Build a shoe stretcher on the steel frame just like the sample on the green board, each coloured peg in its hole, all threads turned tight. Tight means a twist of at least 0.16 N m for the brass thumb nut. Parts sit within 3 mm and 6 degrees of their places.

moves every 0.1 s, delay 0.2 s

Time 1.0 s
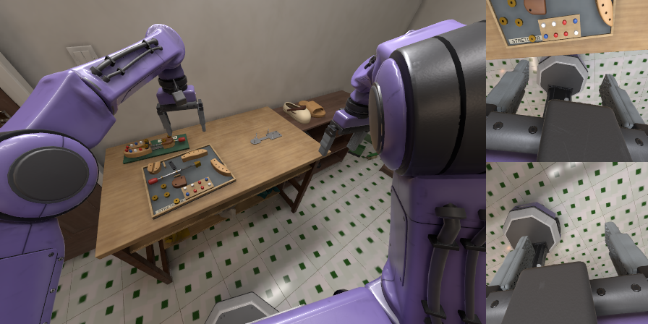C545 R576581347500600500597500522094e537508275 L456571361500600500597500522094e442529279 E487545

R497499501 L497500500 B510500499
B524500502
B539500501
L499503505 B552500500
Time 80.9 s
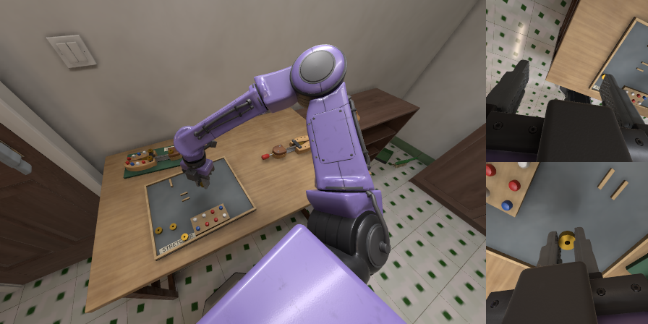C549 R469625339499600500405499533021e546530333 L368569301500600500578500562094e411518229 E461549

R570501548e566520497
R570501547e564524494
R569501548e560527491
R569501548e555531489
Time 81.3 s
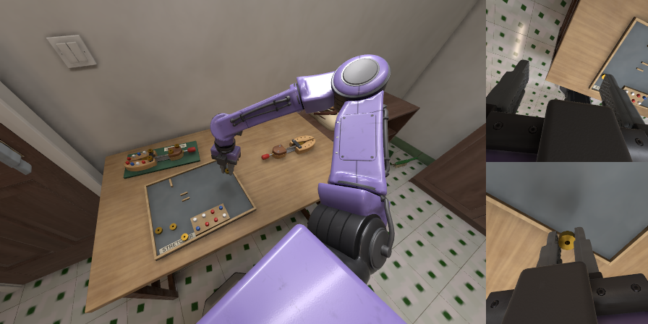C549 R492625354499600499405499533021e568536333 L368569301500600500578500562094e411518229 E461549

R570501548
R570501548
R570501548e539539486
R569501548e534550488
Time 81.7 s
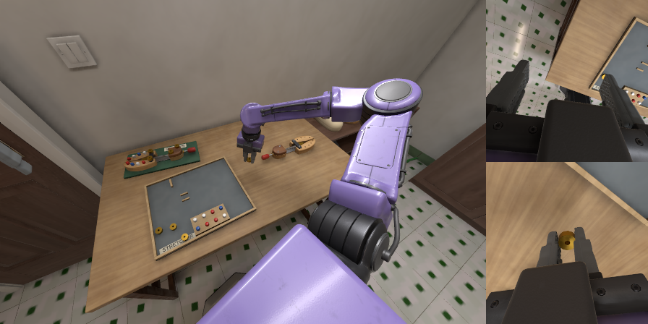C549 R514625369499600500405499532021e586547329 L368569301500600500578500562094e411518229 E461549

R569502548e528559490
R570502548e520553493
R571503548e511535495
R571503547
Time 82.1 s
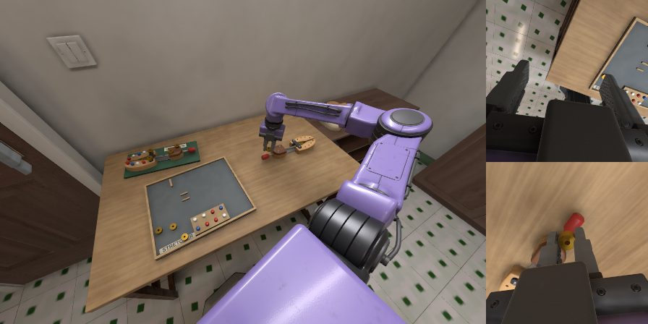C549 R536625385499600500405499532021e595564325 L368569301500600500578500562094e411518229 E461549

R565504543
R555506537
R541510528
R527513519
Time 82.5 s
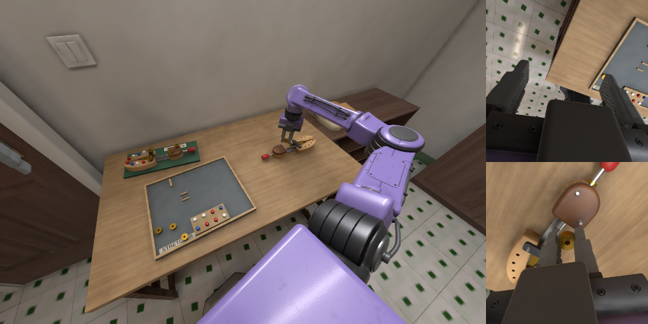C549 R558626399499600499405499532021e595566325 L368569301500600500578500562094e411518229 E461549

R515512511
R507509505
hold
hold
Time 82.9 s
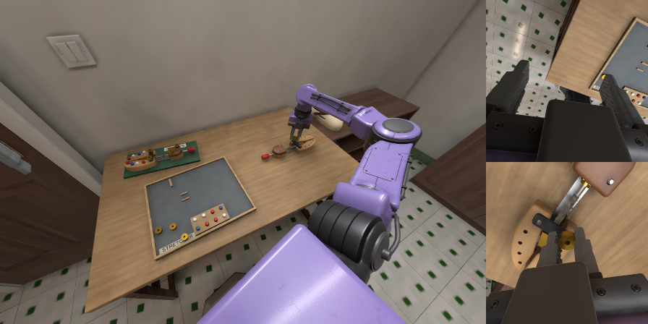C549 R566630406500600499405500532021e593563327 L368569301500600500578500562094e411518228 E461549

hold
hold
R501501501
R501501503
R502502504
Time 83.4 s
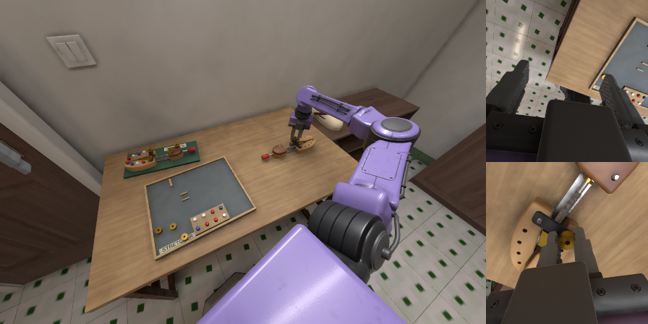C549 R567631406500600500405500532021e593563327 L368569301500600500578500562094e411518229 E461549

R502502505
R501502506
R501502505
R501503504
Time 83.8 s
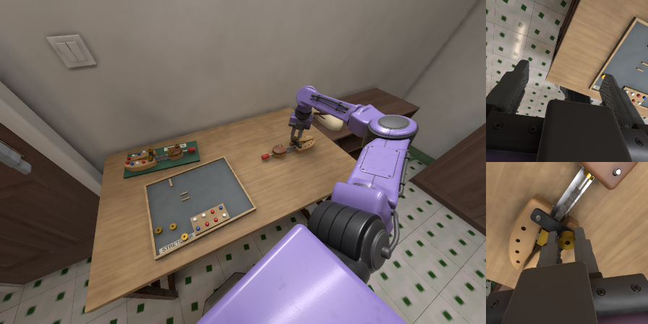C549 R567632407500600500405500532021e591562328 L368569301500600500578500562094e411518229 E461549

R501504502
R500506501
R500506500
hold
